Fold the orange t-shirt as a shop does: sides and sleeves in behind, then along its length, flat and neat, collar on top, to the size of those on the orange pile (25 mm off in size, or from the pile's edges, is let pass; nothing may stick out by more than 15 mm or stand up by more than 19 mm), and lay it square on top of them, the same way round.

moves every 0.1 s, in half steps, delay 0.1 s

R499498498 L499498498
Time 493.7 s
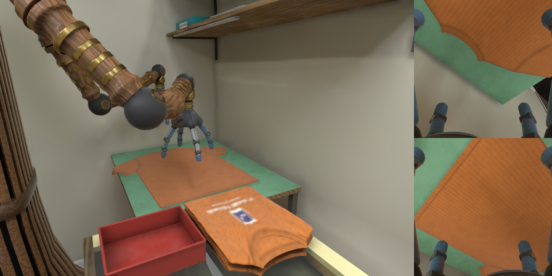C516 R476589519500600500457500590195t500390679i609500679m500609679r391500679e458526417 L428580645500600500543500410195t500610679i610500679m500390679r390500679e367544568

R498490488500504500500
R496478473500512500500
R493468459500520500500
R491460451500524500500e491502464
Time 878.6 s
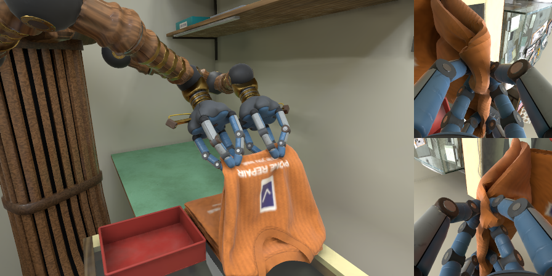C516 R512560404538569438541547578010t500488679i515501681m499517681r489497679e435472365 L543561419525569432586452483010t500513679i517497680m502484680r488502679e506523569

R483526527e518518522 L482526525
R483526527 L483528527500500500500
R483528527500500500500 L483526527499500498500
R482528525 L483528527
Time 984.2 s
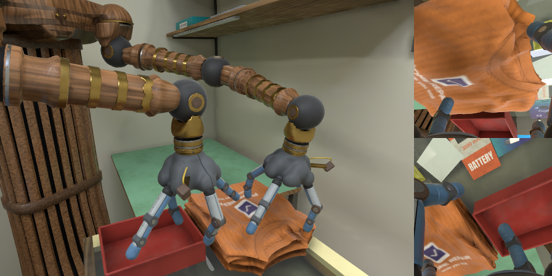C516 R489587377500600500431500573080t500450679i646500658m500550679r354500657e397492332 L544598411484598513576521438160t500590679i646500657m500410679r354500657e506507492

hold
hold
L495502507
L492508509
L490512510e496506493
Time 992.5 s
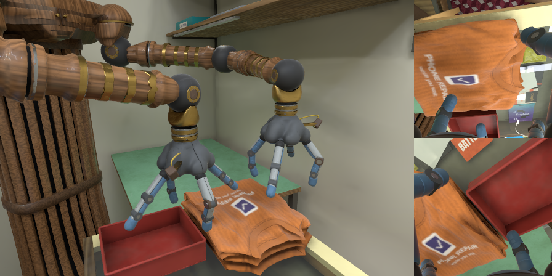C516 R485585395500600500444500583129t500425679i646500658m500574679r354500657e402492335 L551579424500600500589500455140t500580679i646500657m500420679r356500659e516496522

R494496543500510500500
R496496542500512500500
R497496541500510500500
R498496538500508500500
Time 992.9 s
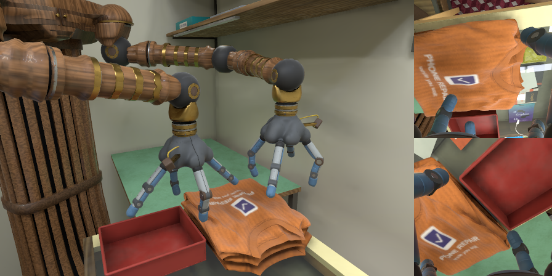C516 R485584404500600500451500587129t500425679i646500658m500574679r354500657e407493338 L551579424500600500589500455140t500580679i646500657m500420679r356500659e516496522

R498496535500508500500e523500515
R498496533500508500500e523498515
R499496530500508500500
R499498521
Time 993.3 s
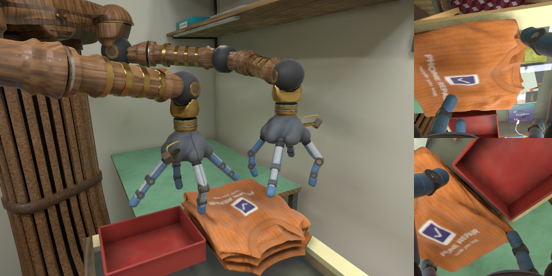C516 R485584411500600500456500590129t500425679i646500658m500574679r354500657e411493340 L551579424500600500589500455140t500580679i646500657m500420679r356500659e516496522

R498498510
hold
hold
hold
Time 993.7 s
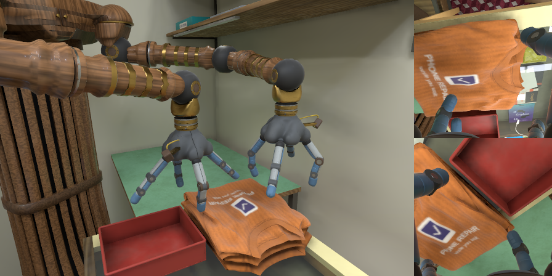C516 R485584412500600500457500590129t500425679i646500658m500574679r354500657e411493341 L551579424500600500589500455140t500580679i646500657m500420679r356500659e516496522

R492496499 L494502502500502500500t500494500m500505500
R483492498 L490506503500504500500t500489500m500511500
R477490498 L487506503500506500500t500489500m500511500
R473490499 L485506504500506500500t500491500m500511500
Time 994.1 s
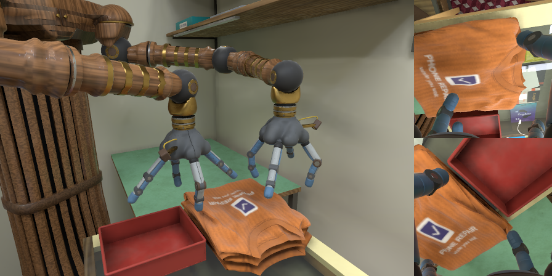C516 R482582411500600500457500590129t500425679i646500658m500574679r354500657e409492339 L550580424500600500588500453122t500571679i646500657m500429679r356500659e516496523

R473490499 L485508504500506500500t500490500m500512500
R472490500 L485510504500508500500t500489500m500512500
R472490500 L485510504500508500500t500488500m500512500
R469488500 L485510504500508500500t500487500m500513500e499504496
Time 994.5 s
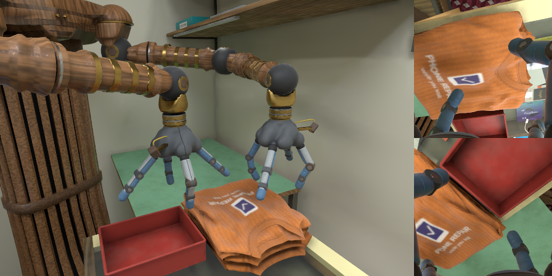C516 R477580411500600500457500590129t500425679i646500658m500574679r354500657e406491337 L547582425500600500585500448095t500557679i646500657m500443679r356500659e516498524

R469488500 L484510506500508500500t500487500m500513500e499504498
R467488501 L483510504500508500500t500487500m500513500e499506498
R467488501e484492490 L483512504500510500500t500487500m500513500
R467488501e484490490 L483510504500510500500t500496498i499500501m500506498r499500499
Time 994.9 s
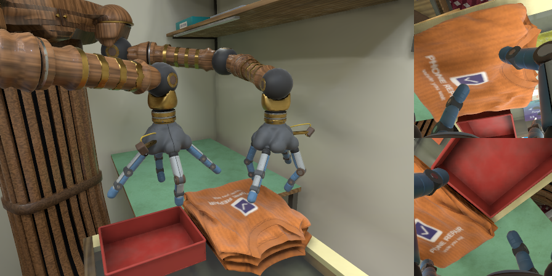C516 R470578411500600500457500590129t500425679i646500658m500574679r354500657e402489334 L544585425500600500582500442063t500540679i646500657m500458680r356500659e516498525

R468488503e485494491 L481510505500508500500t500491497i495500504m500513496r501500501
R470490504e488496492 L480514504500508500500t500499500i500500499m500501500r498500498
R471488503 L481510502498510501500t500494499i499500501m500507498r499500499
R471490506 L480512504498510501500t500491497i494500505m500513495r503500502
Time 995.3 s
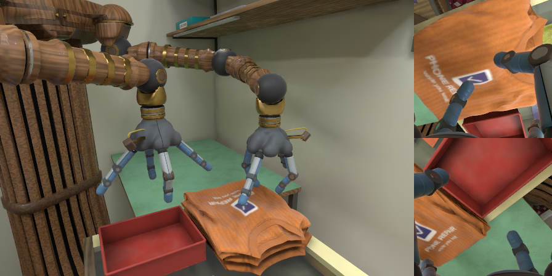C516 R463576411500600500457500590129t500425679i646500658m500574679r354500657e398488332 L540588426500600500577500437050t500535678i644500659m500465678r356500660e516500527

R474488506 L483508504500508500500t500500501i501500499m500501500r498500498
R474492506 L480512504500508500500t500498499i498500502m500504499r499500499
R477492503 L480510504498508501500t500506503i505500496m500491504r492500492
R481492502 L481510502498508501500r495500496
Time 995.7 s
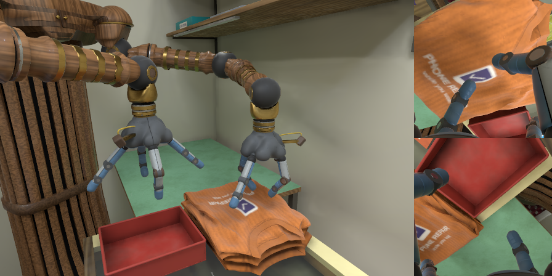C516 R458574412500600500457500590129t500425679i646500658m500574679r354500657e395487331 L536591427499600500573500432041t500532677i643500660m500471676r360500662e516502528

R488496505 L481512502500508500500
R494498502 L480512504500508500500r495500496
L481510502498508501500i501500499r498500498
R498498501500502500500 L483510504498506501500r499500499
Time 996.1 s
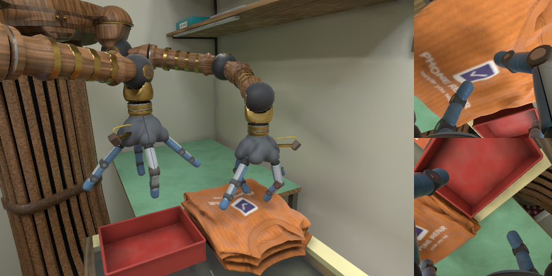C516 R457574412500600500457500590129t500425679i646500658m500574679r354500657e395486331 L532593427499600499569500427051t500535679i646500658m500465679r355500659e516504529

L481510502500506500500r498500498e498502494
L481508502500508500500
L483506501498508501500
R498500501 L484508503500506503500
